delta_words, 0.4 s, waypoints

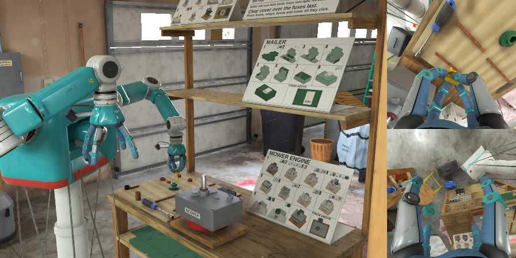R -220 270 980, 1 100 1, 32 -1 95, 126, tips 0 -73 123, 72 0 123, 0 72 123, -72 0 123. L -85 562 1731, 0 100 0, -59 0 81, 3, tips 0 10 122, 18 0 122, 0 -7 122, -18 0 122. Base. Camera 751, 0 21 98, 100 2 0

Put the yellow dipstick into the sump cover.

R right 0i500500500r500500500 L right 52 up 22 near 60 ccw 36 close 3t500484491i479502488m500521485r522502488 B500500500
